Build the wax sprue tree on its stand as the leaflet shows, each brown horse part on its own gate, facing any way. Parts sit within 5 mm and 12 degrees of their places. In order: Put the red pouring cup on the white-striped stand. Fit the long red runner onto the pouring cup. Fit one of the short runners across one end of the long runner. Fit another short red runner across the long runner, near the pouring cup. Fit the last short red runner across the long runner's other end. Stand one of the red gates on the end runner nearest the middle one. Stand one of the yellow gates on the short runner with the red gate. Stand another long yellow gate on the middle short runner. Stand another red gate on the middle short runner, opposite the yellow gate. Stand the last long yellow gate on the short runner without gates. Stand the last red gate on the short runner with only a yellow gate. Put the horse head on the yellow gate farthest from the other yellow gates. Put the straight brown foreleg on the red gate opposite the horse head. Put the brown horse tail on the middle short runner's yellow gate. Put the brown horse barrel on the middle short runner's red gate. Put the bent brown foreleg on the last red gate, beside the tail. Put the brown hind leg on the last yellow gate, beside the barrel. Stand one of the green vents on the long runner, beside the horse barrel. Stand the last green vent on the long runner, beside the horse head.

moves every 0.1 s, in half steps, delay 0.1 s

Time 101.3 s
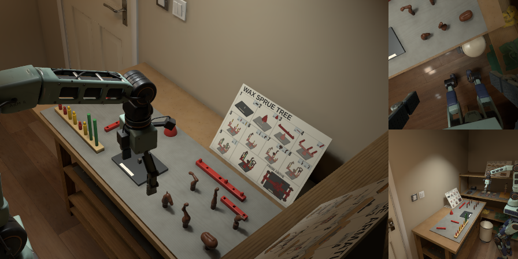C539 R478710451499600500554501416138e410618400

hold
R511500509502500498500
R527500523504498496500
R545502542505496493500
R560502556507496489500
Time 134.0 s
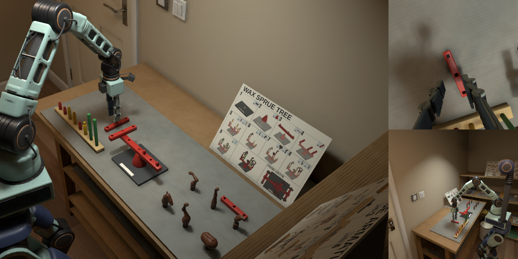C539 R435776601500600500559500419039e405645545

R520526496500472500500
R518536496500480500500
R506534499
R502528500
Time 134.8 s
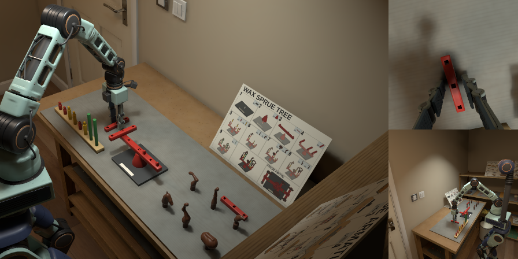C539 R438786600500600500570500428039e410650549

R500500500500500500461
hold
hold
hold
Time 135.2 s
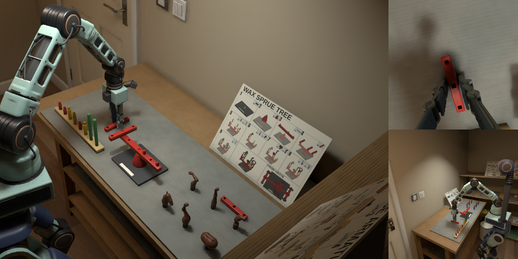C539 R438786600500600500570500428018e410650549

hold
hold
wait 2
R500482500
R500462498
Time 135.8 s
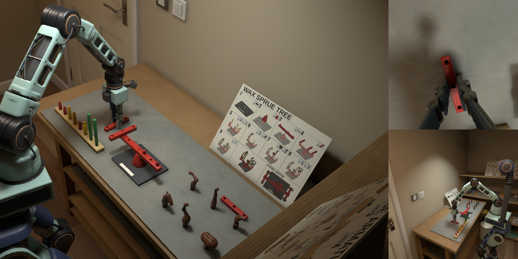C539 R438783600500600500570500428018e410649548

R502444498
R504432496
R508424485
R515428470
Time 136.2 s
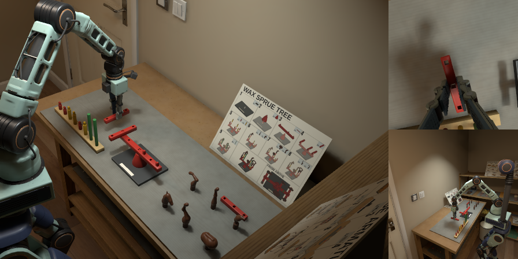C539 R440768598500600501570500428018e407641541

R527440451
R539454434498502500500
R544476421
R549490412498502500500
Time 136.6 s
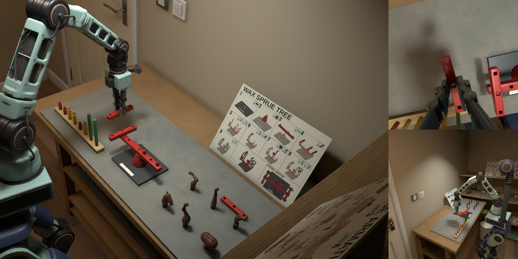C539 R448760583500600500569500428018e408633529

R551496410500504500500
R551496410
R549496412498502500500
R551496410498502500500
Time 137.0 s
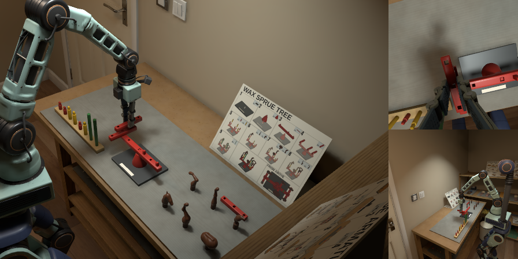C539 R458759565500600501568500426018e411630520

R551498410
R549498412500502500500
R544496421498502500500
R537498434498502500500
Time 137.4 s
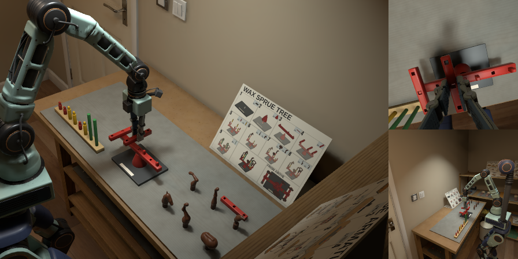C539 R470758544500600501566501425018e414628512

R527500451
R519502466
R510502483
hold
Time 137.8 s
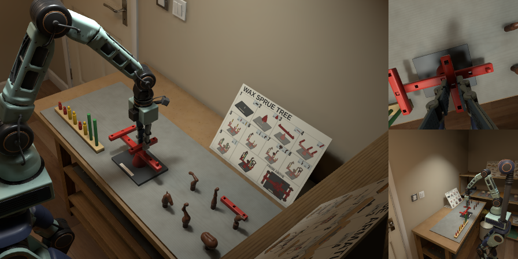C539 R473758538500600500566501425018e416628509

R500500500
hold
R500500500
R502508502
R504518502
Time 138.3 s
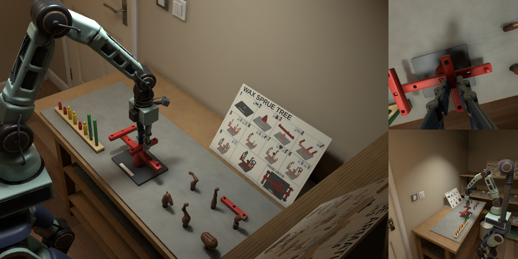C539 R473759538500600500566500425018e416628510

R502522500
R500520500e505508514
R500520500
R500522502
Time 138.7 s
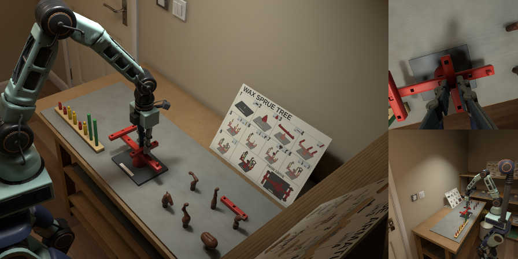C539 R473763538500600500566500425018e419630512

R502514500
R500504500
hold
hold
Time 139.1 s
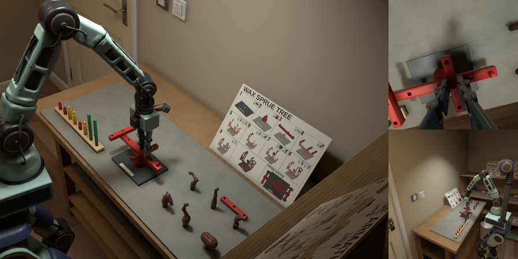C539 R474766538500600500566500425018e420631513

R500500500500500500512
hold
hold
hold
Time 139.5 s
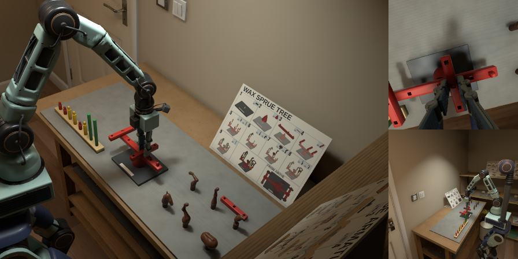C539 R474766538500600500566500425030e420631513

hold
hold
R500482500
R502460500500502500500
R508442497500506500500
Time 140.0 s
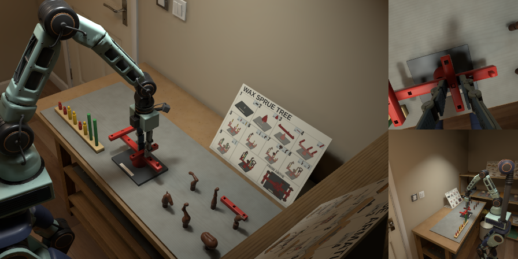C539 R474761538500600500566500425030e417629511

R521438492500514500500
R553462484500528500500
R580486475500544500503
R590502472500554502500
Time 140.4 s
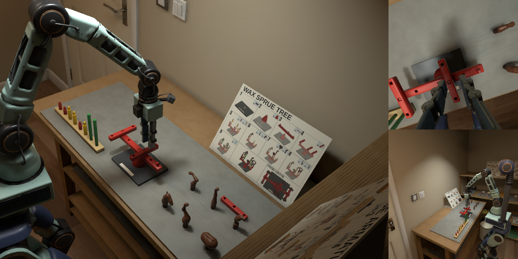C539 R484753535500600500548500413030e418629510

R588504473500558500500
R582506475500558498500
R580506475500558498500
R580504475500558500500
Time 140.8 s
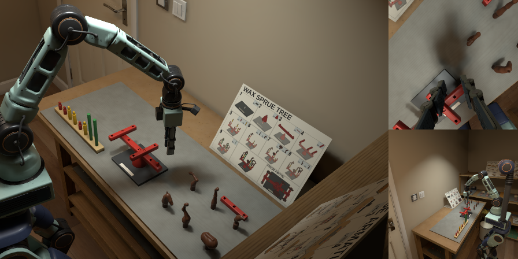C539 R503754529500600500505500400033e430637514

R578504476500556498503
R578504476500558498500
R580504475500558498500
R584506475500558498500
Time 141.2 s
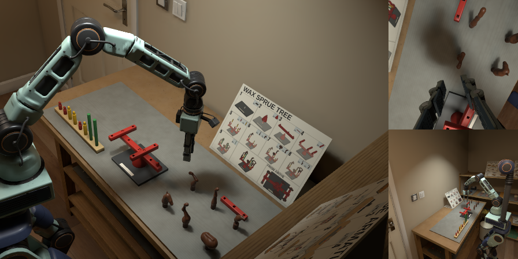C539 R518754525499600500467500405036e441648516

R586506475500556498500
R578506478502546498500
R570504479502540498503
R552504482500528498500
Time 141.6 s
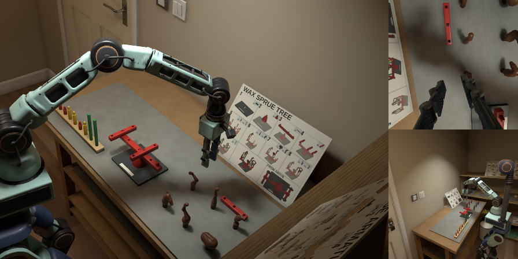C539 R538755519499600500431500428036e454662515

R537502488500518498500
R520500496
hold
R500500500
